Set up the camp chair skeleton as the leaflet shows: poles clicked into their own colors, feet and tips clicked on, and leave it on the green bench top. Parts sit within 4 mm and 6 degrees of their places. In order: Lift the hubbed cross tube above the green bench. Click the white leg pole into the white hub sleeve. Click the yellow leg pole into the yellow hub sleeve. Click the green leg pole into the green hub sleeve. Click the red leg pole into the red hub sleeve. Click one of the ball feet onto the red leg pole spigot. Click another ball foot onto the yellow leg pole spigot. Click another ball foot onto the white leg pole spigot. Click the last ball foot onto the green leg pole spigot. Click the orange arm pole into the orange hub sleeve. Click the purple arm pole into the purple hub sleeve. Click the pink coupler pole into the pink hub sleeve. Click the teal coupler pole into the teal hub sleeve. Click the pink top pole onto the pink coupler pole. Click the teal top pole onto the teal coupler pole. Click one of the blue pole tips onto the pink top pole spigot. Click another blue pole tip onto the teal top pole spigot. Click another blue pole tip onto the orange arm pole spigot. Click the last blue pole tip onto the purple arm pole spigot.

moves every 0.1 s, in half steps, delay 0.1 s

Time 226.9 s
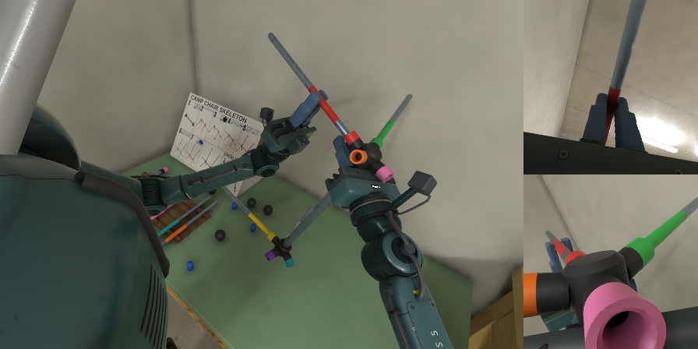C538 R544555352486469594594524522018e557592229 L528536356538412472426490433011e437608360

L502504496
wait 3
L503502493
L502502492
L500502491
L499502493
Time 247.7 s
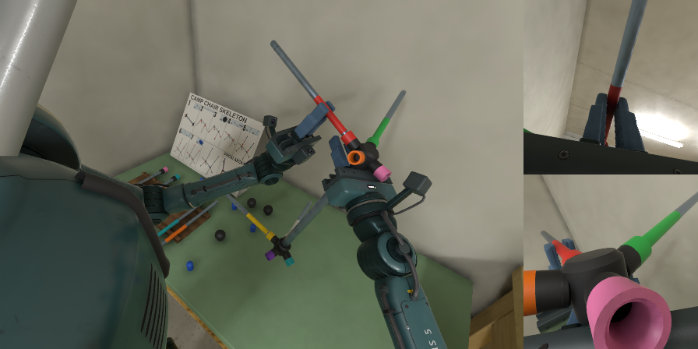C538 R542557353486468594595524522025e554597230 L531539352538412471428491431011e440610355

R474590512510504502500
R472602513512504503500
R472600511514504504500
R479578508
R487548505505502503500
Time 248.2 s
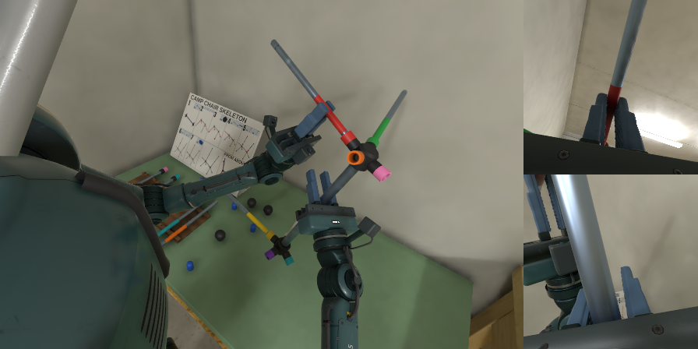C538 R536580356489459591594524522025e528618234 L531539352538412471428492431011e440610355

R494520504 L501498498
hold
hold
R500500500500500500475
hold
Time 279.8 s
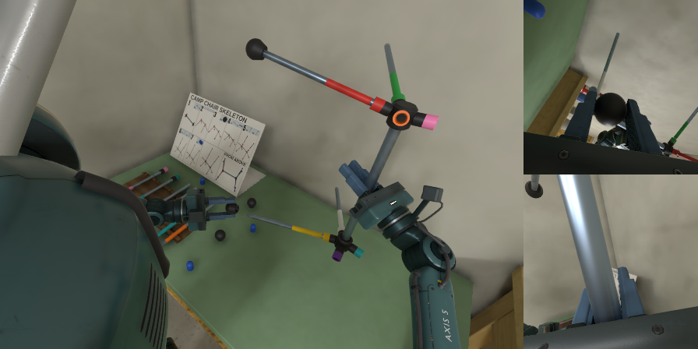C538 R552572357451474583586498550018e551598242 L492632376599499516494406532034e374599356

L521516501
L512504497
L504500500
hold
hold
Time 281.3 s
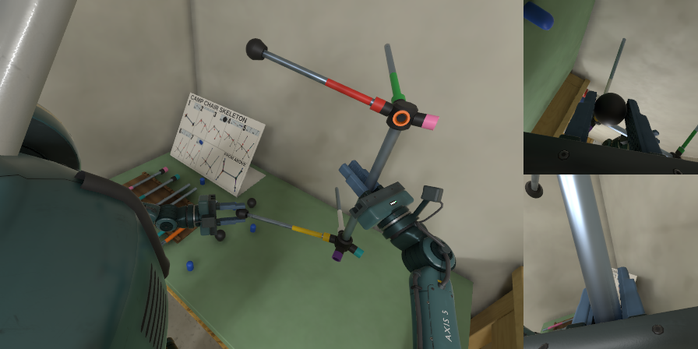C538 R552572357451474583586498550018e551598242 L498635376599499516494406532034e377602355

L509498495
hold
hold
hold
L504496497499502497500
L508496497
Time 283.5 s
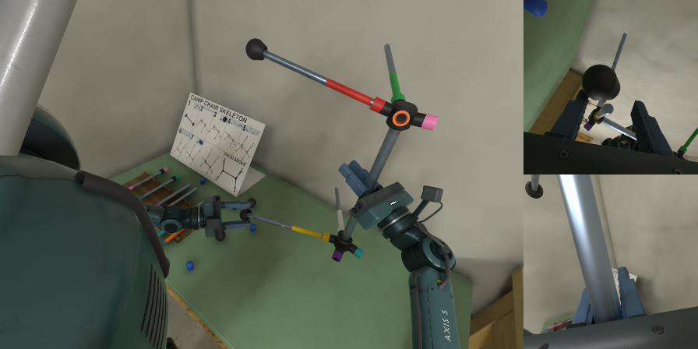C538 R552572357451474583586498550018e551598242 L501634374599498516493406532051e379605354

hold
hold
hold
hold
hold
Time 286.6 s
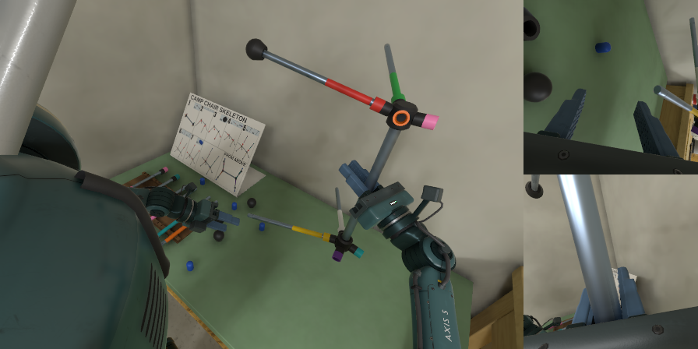C538 R552572357451474583586498550018e551598242 L486645370576562521565432466058e371598354

L457522497546512557500
L460520496547512555500e529526499
L461518497544512552500e532530493
L470514499532508540500
L480508500520504527500
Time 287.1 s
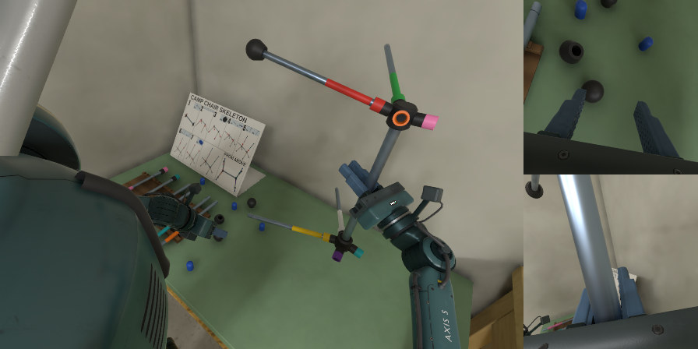C538 R552572357451474583586498550018e551598242 L477650370546578542580484442058e377602355

L489504499511502514500
hold
hold
hold
L502512505
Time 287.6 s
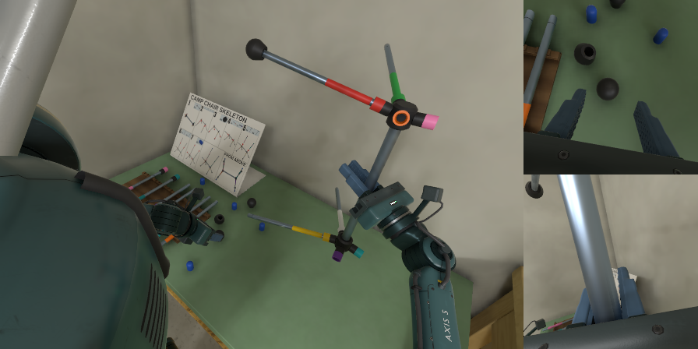C538 R552572357451474583586498550018e551598242 L474651370538579549579500439058e379604355

L507526512
L514540522
L518550528
L517546526
L513534519
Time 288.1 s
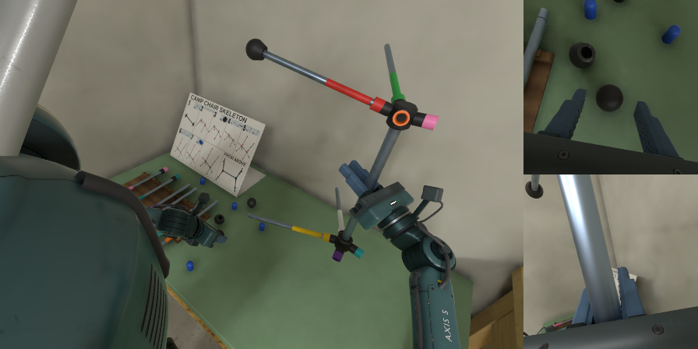C538 R552572357451474583586498550018e551598242 L477661375538579549579500439058e383607354

L509522513
L506514510499500502460
L503506504499500502460
L500502500500500500460
L498500499498500499460
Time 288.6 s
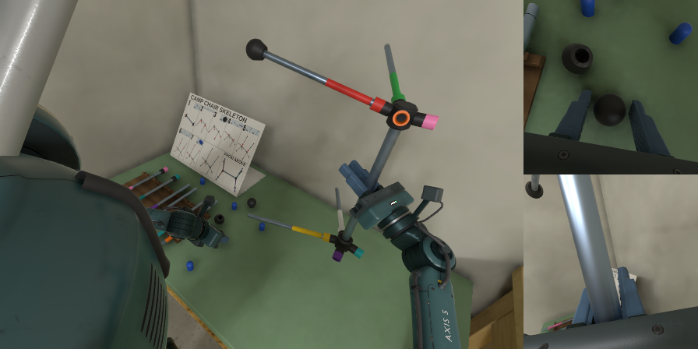C538 R552572357451474583586498550018e551598242 L479665377537579549579500439037e385608354

L500500500498500499463
hold
L500498500
L500484500
L500466500
L507442503496498494500
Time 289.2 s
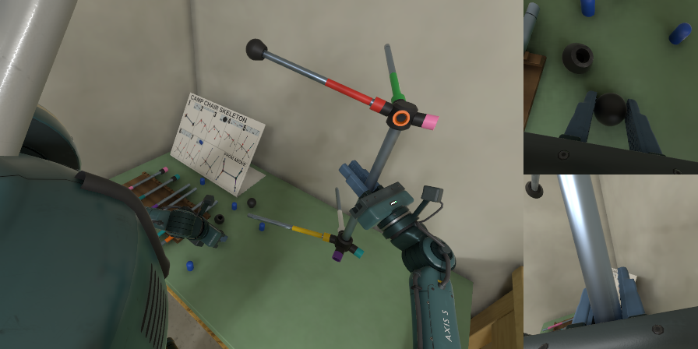C538 R552572357451474583586498550018e551598242 L479663377538579548579499439034e384606355

L517426510491496487500e494482517
L537430524478494472500e497482521
L556444536466492460500e499482521
L568452543458488449500
L572450545456488444500
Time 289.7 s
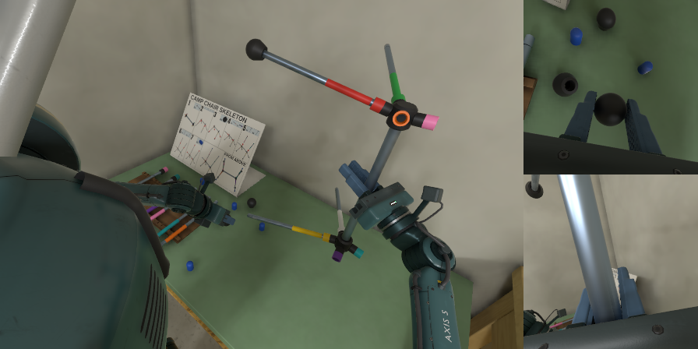C538 R552572357451474583586498550018e551598242 L488647383553577535579470446034e384602361

L563450539453486440500
L549448528450486437500
L516448499450486437500e463488489
L481450469453488440500e436478476
L459452447454488443500e423456481
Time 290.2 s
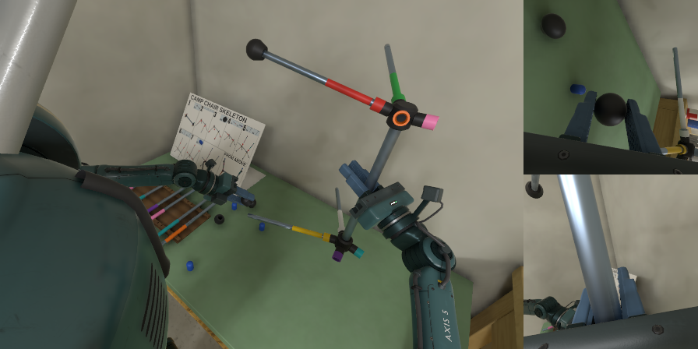C538 R552572357451474583586498551018e551598242 L499633388586549515551416482034e377598360

L450452443454486443500
L444452440452486442500e445412523
L442454441454488443500
L455464450464492454500
L470478466476496471500
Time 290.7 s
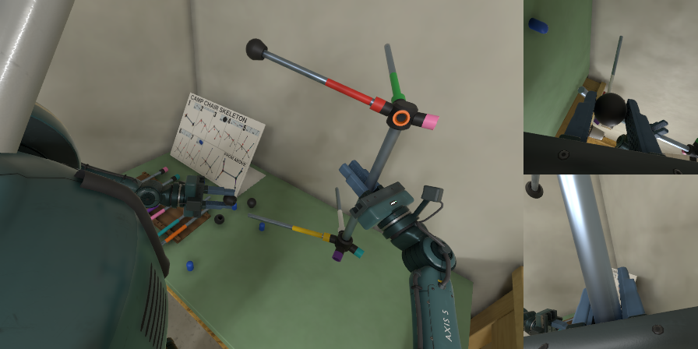C538 R552572357451474583586498550018e551598242 L485620374599506515502403525034e364582362

L486490482489498486500
hold
L499500497
hold
hold
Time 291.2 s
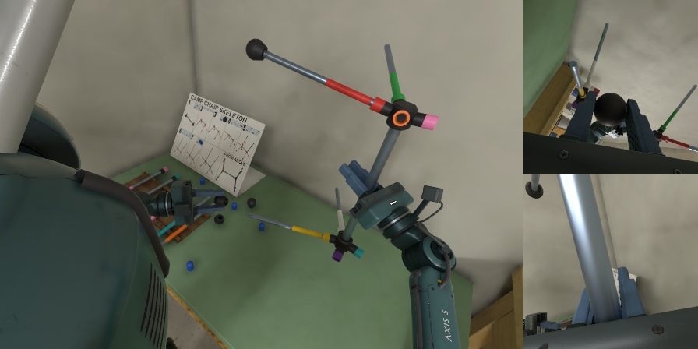C538 R552572357451474583586498550018e551598242 L483618371599498517493405532034e363582361

hold
L509514504
L519530511
L532550522
L540566528
L543564525
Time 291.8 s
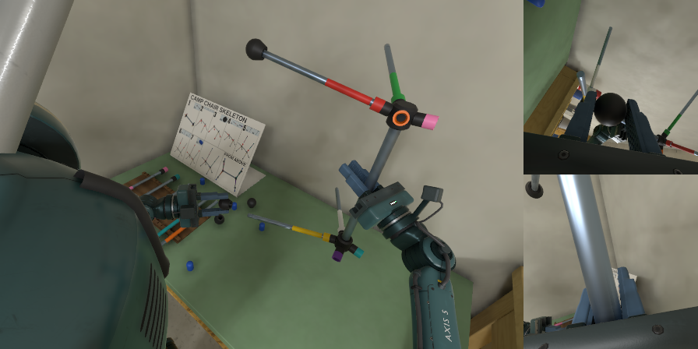C538 R552572357451474583586498550018e551598242 L488626374599498516493405532034e370591360

L542552518500500500500
L531532508
L520514500
L508504497
hold
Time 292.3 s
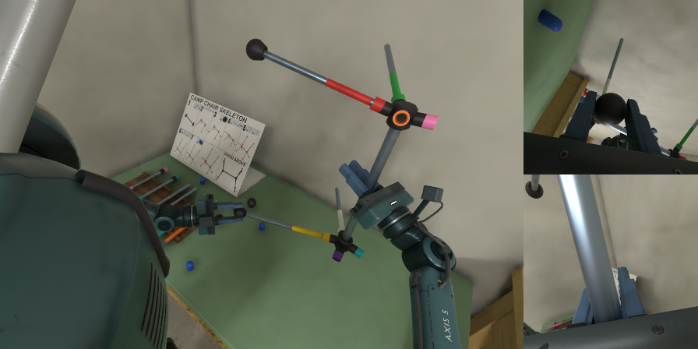C538 R552572357451474583586498550018e551598242 L496636377599498516493405532034e378599360

L500498500
hold
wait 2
L504498497
L509498495
L514496493500498500500
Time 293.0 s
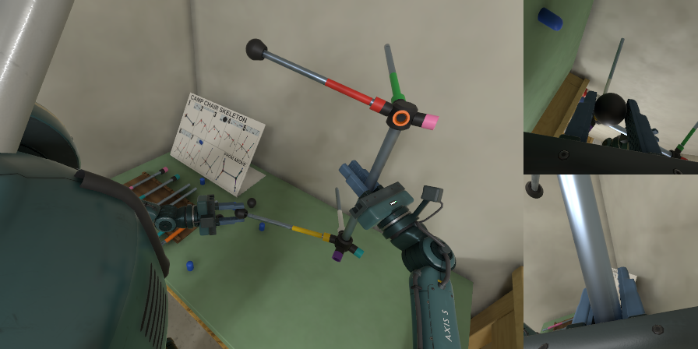C538 R552572357451474583586498550018e551598242 L497635376599498516493405532034e378599359

L515496492
L512496493
L509496495
L505498498
hold
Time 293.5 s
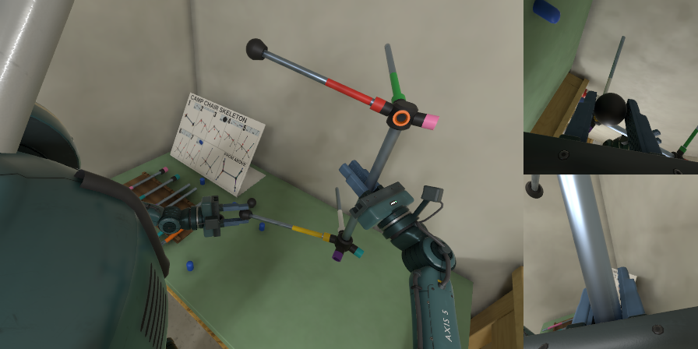C538 R552572357451474583586498550018e551598242 L500634375599498517492405531034e380602358

hold
L502498496
L504498495
L509496495501502498500
L510494494
L509494495
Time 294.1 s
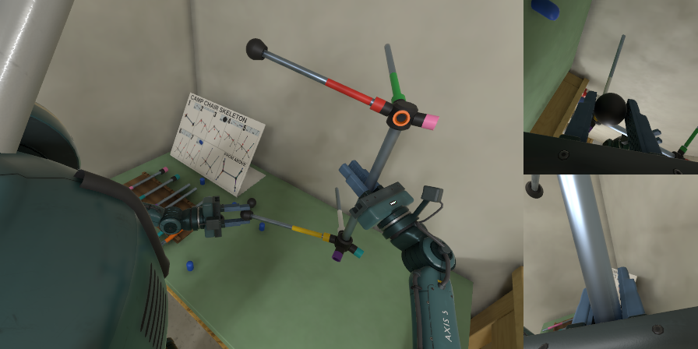C538 R552572357451474583586498550018e551598242 L501634374599497516492405531034e380602358

L506494496
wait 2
L501496498
L500498500
L499498502
L499500502500500500517
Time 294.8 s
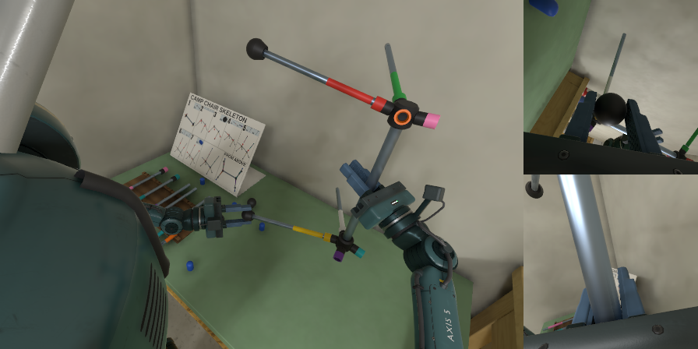C538 R552572356451475583586498551018e552598242 L502634374599497516492405531034e381602357

hold
hold
hold
hold
hold
hold
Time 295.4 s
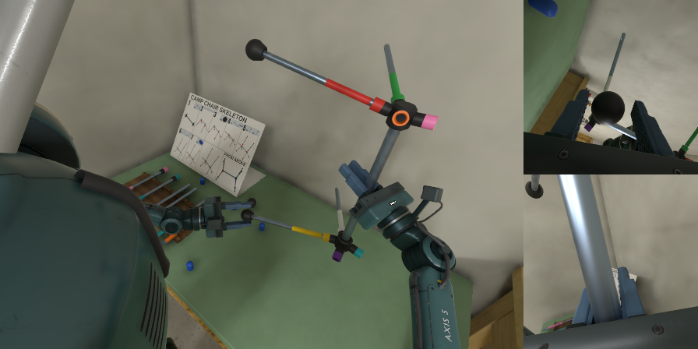C538 R552572357451474583586498550018e551598242 L502634374599497516492405531051e381602357

L489510504
L480520510497500501469
L474528517488496506500e490484513
L474532518476494513500e485484508
L482528516459490525500
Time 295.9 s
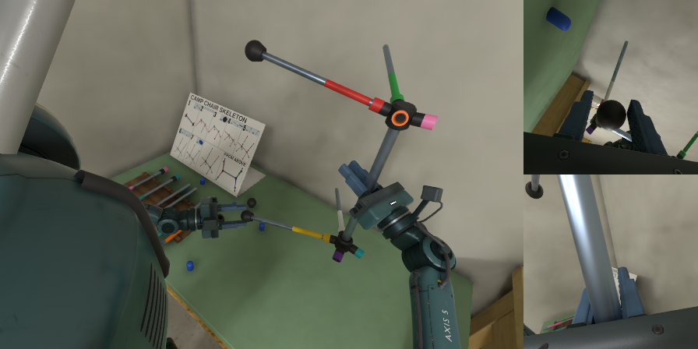C538 R552572357450475583586498551018e552598242 L497639377598503518496408539033e379600359

L491520509447488532500
L501512498448490531500e487552412
L499510497454492527500e506568394
L494512504457492526500e523560414
L495510502458492527500e531542448
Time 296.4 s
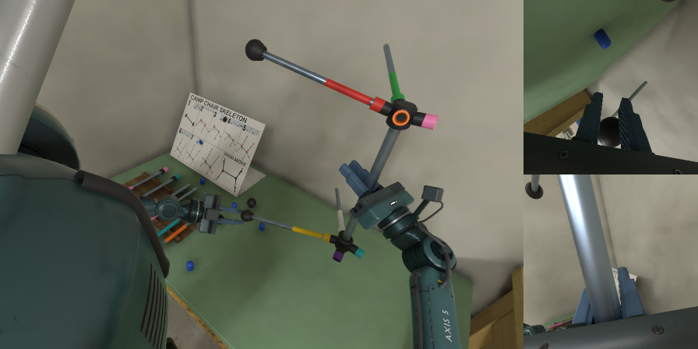C538 R552572356451474583586498550018e551598242 L496643378592534519511432572020e376608344

L497508501465492523500
L500502500480494515500
L504498497491498505500
L506494496
L510490494
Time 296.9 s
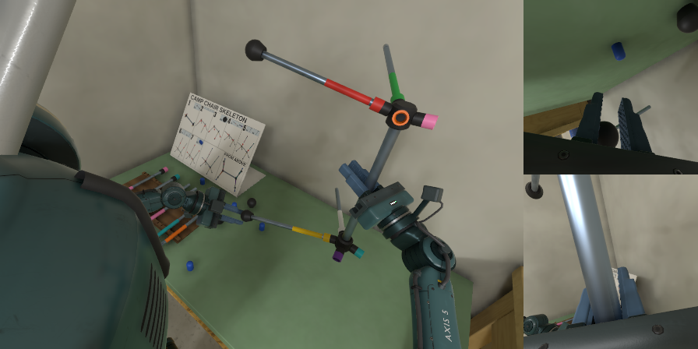C538 R552572357451474583586498550018e551598242 L496643378586550514515451586020e382614338

L515484492
L517482493499500502500
L515484492496500503500
L513488491494502504500
L512486488487504505500
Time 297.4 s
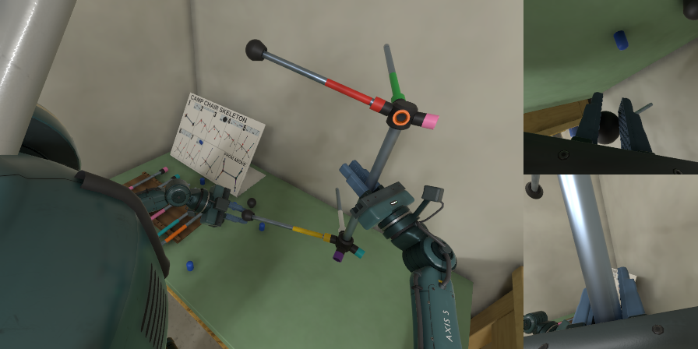C538 R552572356451475583586498550018e552598242 L499640377585552513516452586021e385616337

L515484487480506508500
L516480485478506509500
L518478484480506506500
L518478486483504503497
L517480488489504499508
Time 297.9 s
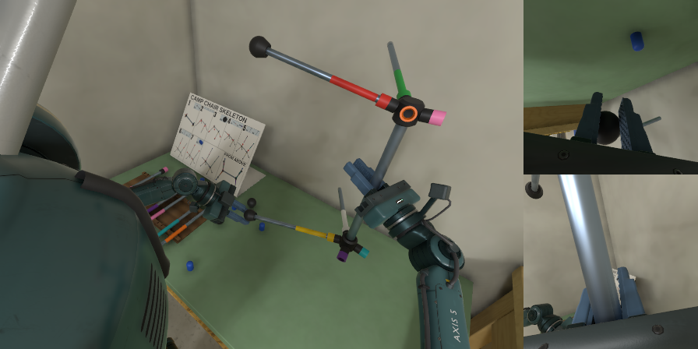C538 R554570356451475583586498550018e553597242 L501639374579562500524470592021e390615344

L515480492e513504500
hold
hold
hold
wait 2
L509488495
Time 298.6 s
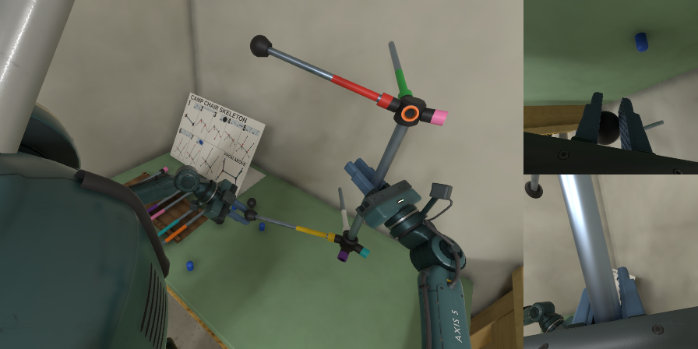C538 R554570356451475583586498550018e553597241 L501639374578563498525472593021e391616344

L502496501
L490508506
L480516510
L477520511
L480516510
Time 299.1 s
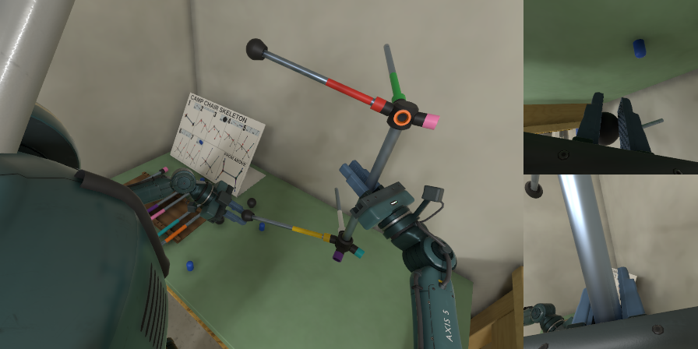C538 R552572357451474583586498550018e551598242 L497642376580560497525472593019e387614344

L486508507
L492500503
hold
hold
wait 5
R494496493500492500500 L503494508507506503539
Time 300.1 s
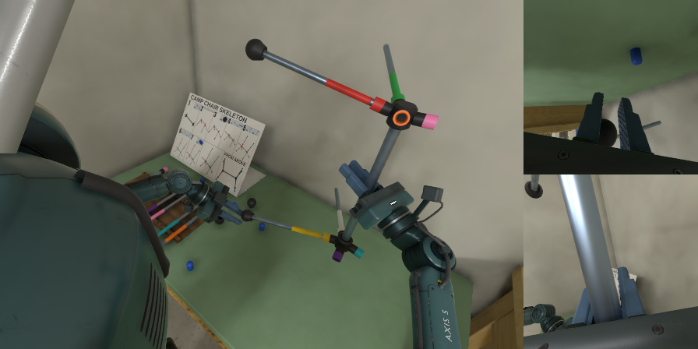C538 R552572357451474583586498550018e551598242 L495643377580560497525472593019e385614344

R489492486500482500500 L507486519518516509500
R483486474499470502500 L515478534532528517500
R477480465499460502500 L521470545544536523500
R473476458499454502500 L523462555552544527500
R472476456500452500500 L523460559555548528500
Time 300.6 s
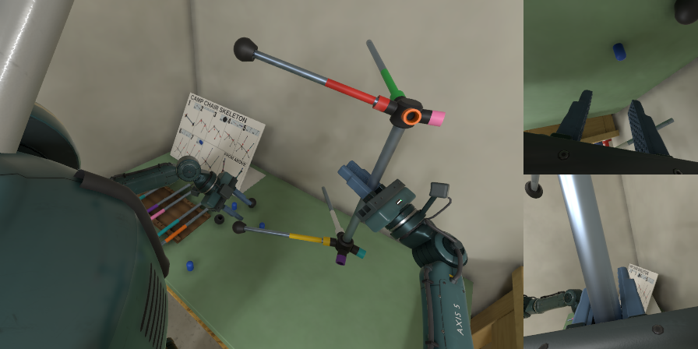C538 R548569350432475569571499570018e555593246 L499638384570571498549454574053e393607360

R474478457500452500500 L522458561555548528500
R476478458501454503500 L521462559555546528500
R477478456501454503500 L516470554553544528500
R478478458499456502500 L510486549552544527500
R482482467500466500500 L500514538553544528500
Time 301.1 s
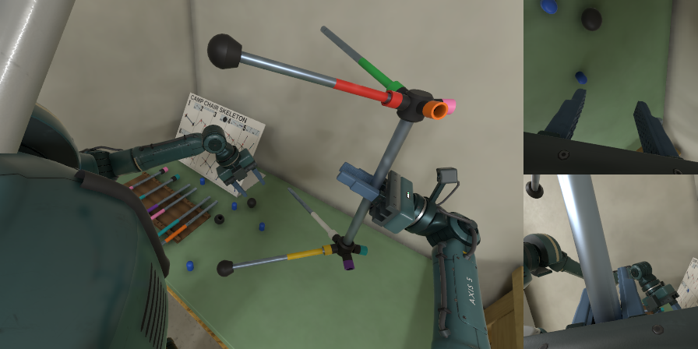C538 R541563338410474534535500594018e556586255 L504629400551585512583448519058e406596375

R488490479500478500500 L487542527553544528500
R494494488500488500500 L479562521555546528500
L475568519555548528500e484506492
L474570517553546528500
L478562514550542526500
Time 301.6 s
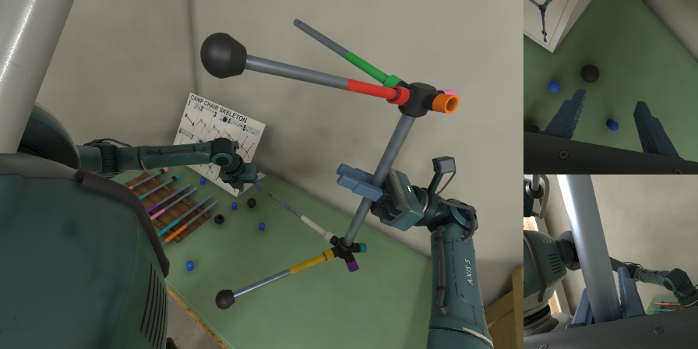C538 R539561334405474520520500598018e556584258 L500642407539585536589477460058e404595375

L484546510538532518500
L490530506523520511500
L494514504513508506500
hold
L500500500500500500500
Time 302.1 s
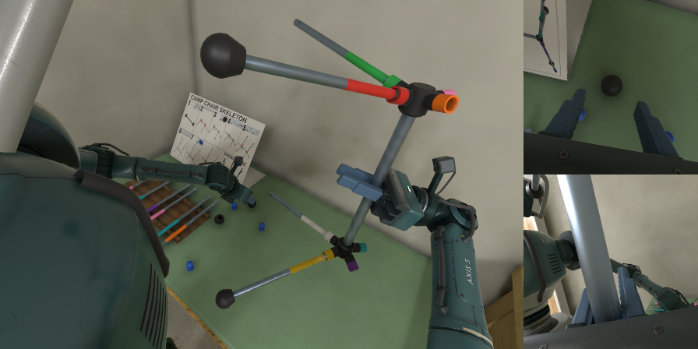C538 R539561335406474520521500598018e556584258 L497651409537579549579501439058e403596374

hold
hold
L506508505
L512520512
L521538521
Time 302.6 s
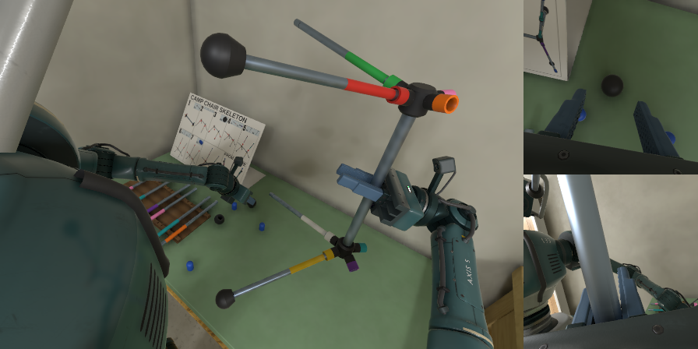C538 R539561335406474520521500598018e556584258 L498652409537579549579500439058e404596374

L526548530
L527548528
R500498500499500502500 L522540524499500497500
L515526516
L506516510500500500460
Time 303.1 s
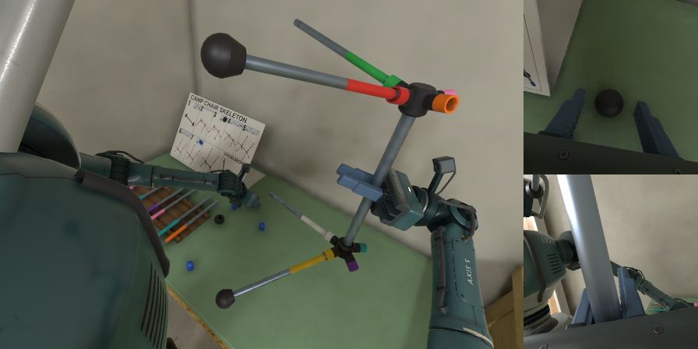C538 R539561335406474520521500598018e556584258 L504663416538579549579500439058e413600372

L503506504500500500460
L499502502500500500460
L500500500500500500460
L500500500500500500462
hold
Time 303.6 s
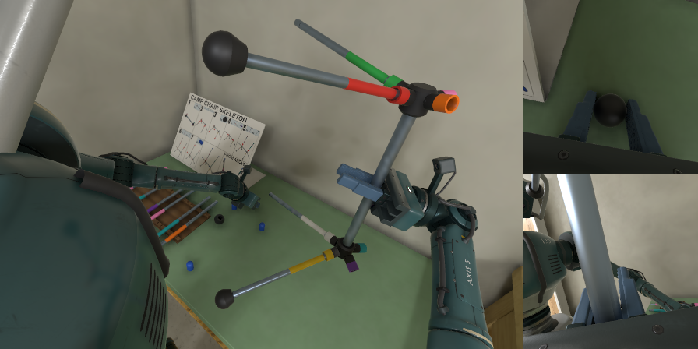C538 R539561335406474520521500598018e556584258 L505665417538579549579499439035e414600372

L500498500
L498484499
L500466500
R498498499 L500444500500500496500
L502428496498498486500
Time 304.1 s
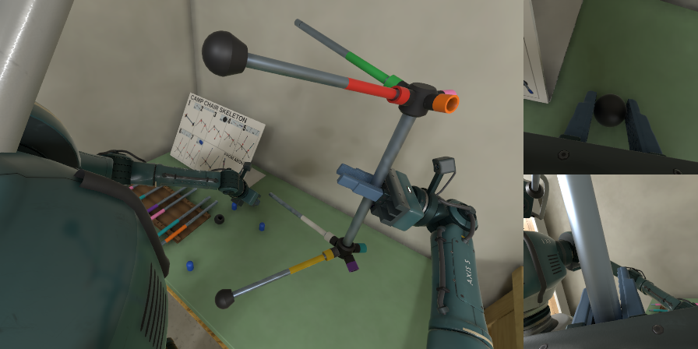C538 R539561335406474520521500598018e556584258 L505661417538579549579499439035e413599373

L502428490493496468500
L503438484487496452500
L504444478482498440500
L505446476478498434500
L503446470472502433500
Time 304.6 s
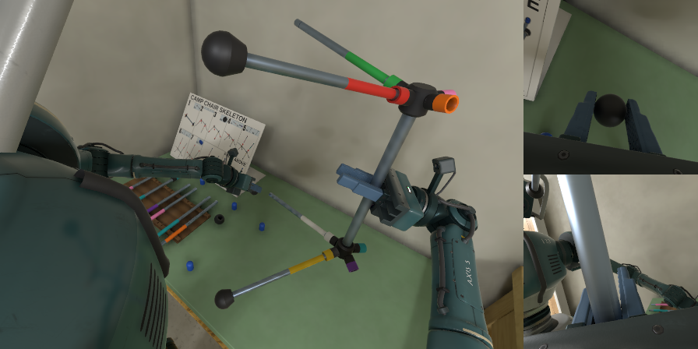C538 R539561335406474520521500598018e556584258 L506643413564564542574463444035e400596374

L501444465466508435500
L500442462465514439500
L498442462462516444500
L492446465461518451500
L486452469463520460500
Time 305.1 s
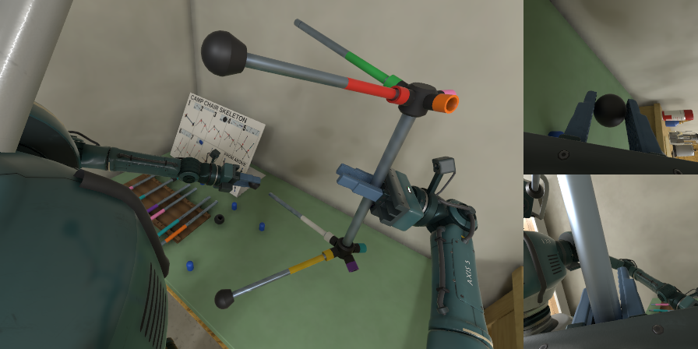C538 R539561335406474520521500598018e556584258 L506628403594530519535415460035e386589374

L483454470464524465500e501440531
L480450462457530464500e502462519
L477448456452536466500
L472448456450540470500
L473456463457538475500
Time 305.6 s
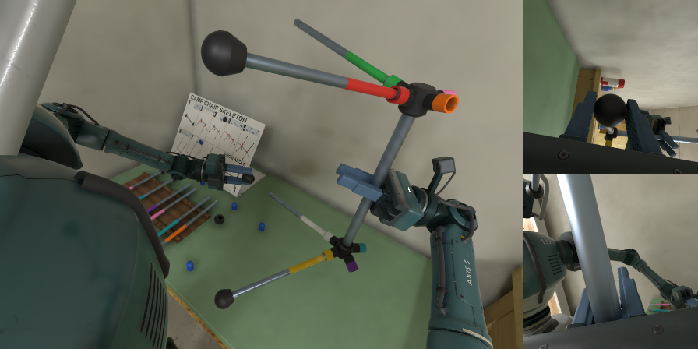C538 R539561335406474520521500598018e556585258 L499614393599496484496400499035e386573382

L480468473468530483500
L488478483481518489500
L495490491491508496500
L499498497496502498500
hold
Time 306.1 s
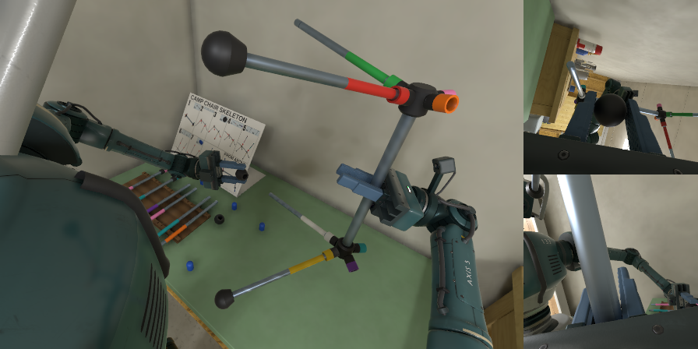C538 R539561334406474520521500598018e556585258 L496609389594484471489402517035e387573382

hold
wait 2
L508508502
L518518504
L533532509
L545544513
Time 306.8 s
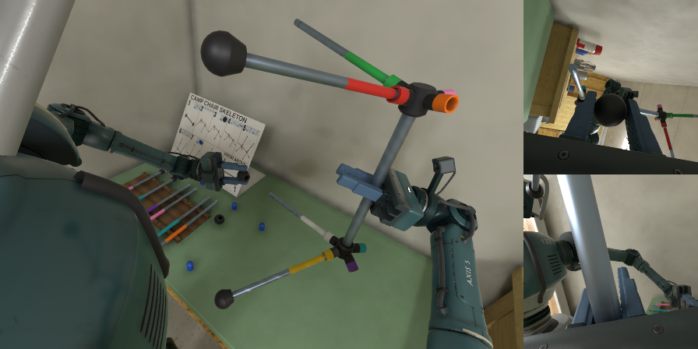C538 R539561334406474520521500598018e556585258 L499612389594484471488402517035e392577382

L551548513
L549546512
L545540508
L538530500500500500500
L527516495
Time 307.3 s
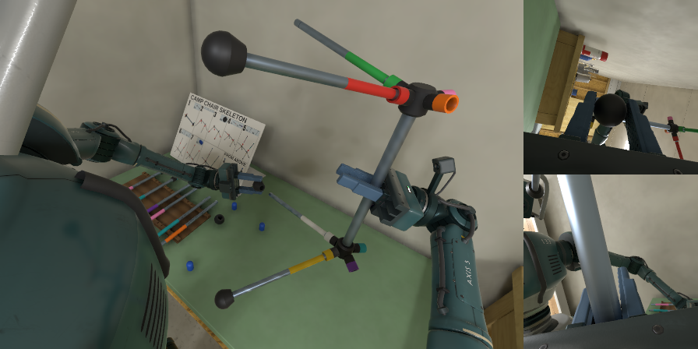C538 R539561335406474520521500598018e556585258 L511624392594484471488402517035e407587381

L514504493
hold
hold
hold
L502500496
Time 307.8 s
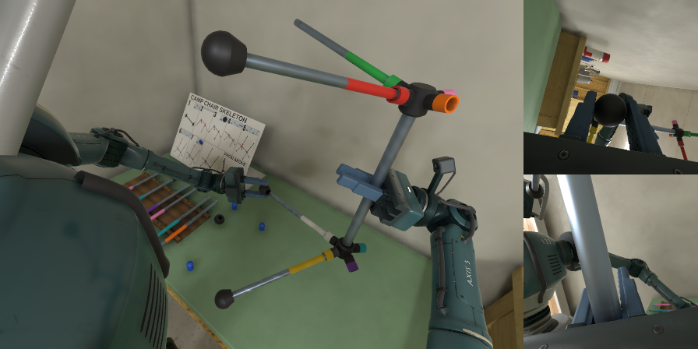C538 R539561335406474520521500598018e556585258 L514625391594484471488402517035e408588381

L504498491
L507498486e504496502
L509496482
L510496485
L506498492
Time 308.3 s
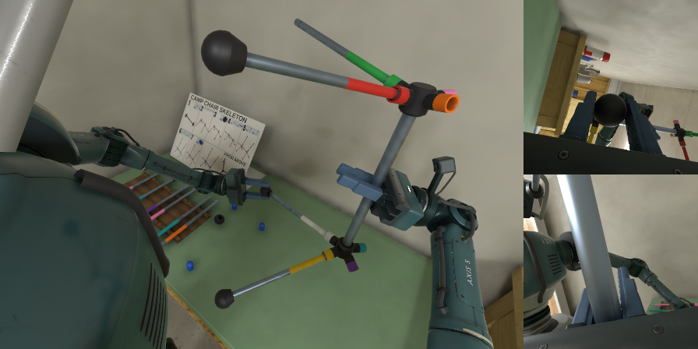C538 R539561334406474520521500598018e556584258 L516624388594484471488402517035e409587381

hold
L501500498
hold
hold
L501498498
L503498495498500499500
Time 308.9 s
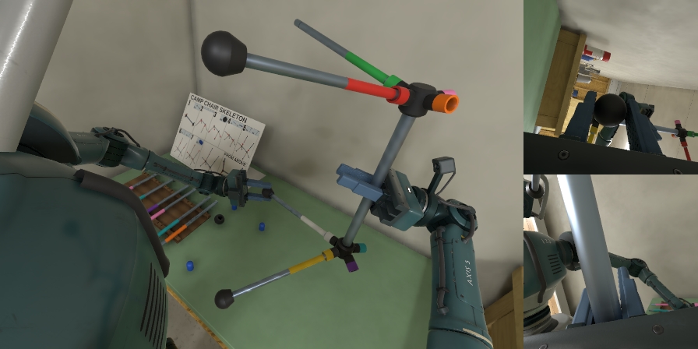C538 R539561335406474520521500598018e556584258 L516624387594484471488402517035e409587381

L504496491
L507494490
L505494494
L502494496
L502496496
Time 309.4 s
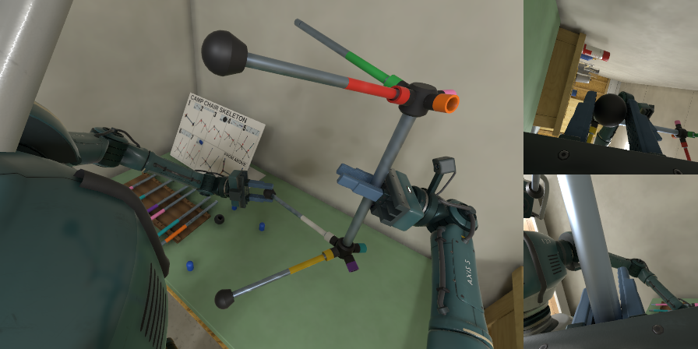C538 R539561334406473520521500598018e556584258 L517623385594484471488402517035e408587381

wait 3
L500498500
L500500500
L499500502
L499502502500500500516
hold
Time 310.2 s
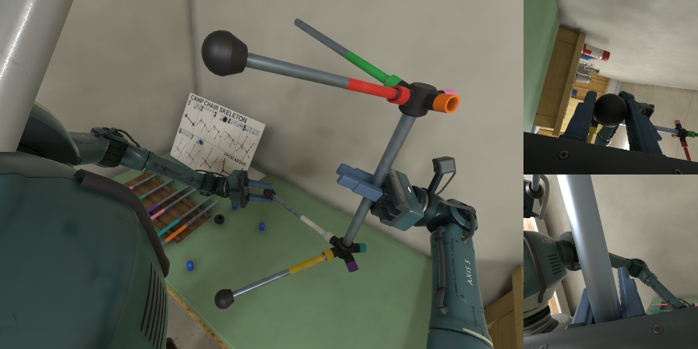C538 R539561335406473520521500598018e556584258 L517623386594483471488402517036e409588381

hold
hold
hold
hold
L494508508
L488518516497498501469
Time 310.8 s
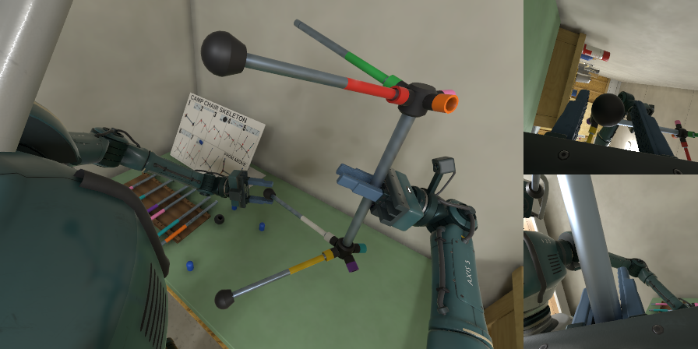C538 R539561334406474520521500598018e556584258 L517624386594483471488402517051e409588381

L484528524491492505500
L485528526482482509500
L491524524471468515500
L498514519460456519500
L503508512456452519500
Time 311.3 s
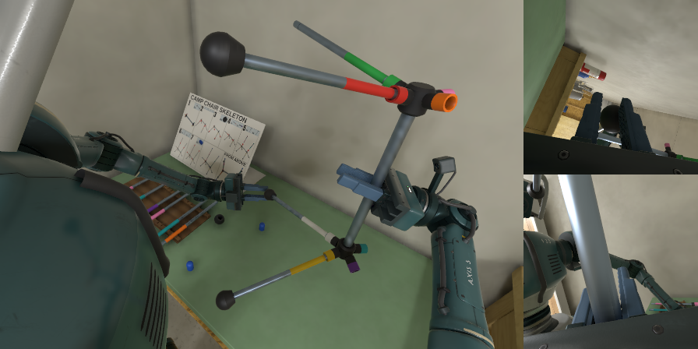C538 R539561335406474520521500598018e556584258 L515630392599489496492407535020e402590378

L503508508457454520500e453526469
L501510503463462518500
L500506500471472515500
L500502500482482509500
L501498498
